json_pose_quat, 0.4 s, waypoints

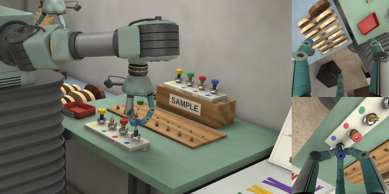R 347 -309 83, 0 0 -100, 96 27 0, 18, tips 0 -15 146, 14 9 146, -16 9 146. L 382 231 260, 0 0 -100, 0 -100 0, 142, tips 0 82 147, 71 -41 147, -71 -41 147. Base. Camera -494 -1268 559, 64 70 -30, 75 -66 4
{"right": {"position": [0.347, -0.309, 0.083], "rotation": [0.001, -0.603, -0.797, 0.000], "gripper": 0.018, "thumb": [0.000, -0.015, 0.146], "index": [0.014, 0.009, 0.146], "middle": [-0.016, 0.009, 0.146]}, "left": {"position": [0.382, 0.231, 0.260], "rotation": [0.000, -1.000, -0.001, 0.001], "gripper": 0.142, "thumb": [0.000, 0.082, 0.147], "index": [0.071, -0.041, 0.147], "middle": [-0.071, -0.041, 0.147]}, "base": [0.000, 0.000, 0.000]}

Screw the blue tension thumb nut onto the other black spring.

{"right": {"position": [0.344, -0.308, 0.080], "gripper": 0.003, "thumb": [0.000, -0.002, 0.138], "index": [-0.005, -0.001, 0.135], "middle": [0.004, -0.002, 0.135]}}
